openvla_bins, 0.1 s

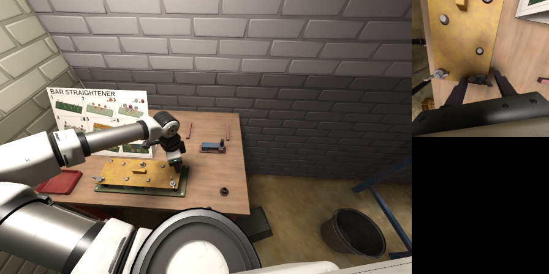R -121 108 634, 0 65 76, -30 -72 62, 61. Base. Camera 628, 0 -65 -76

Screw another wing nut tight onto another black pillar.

128 128 128 128 123 123 141 128 128 128
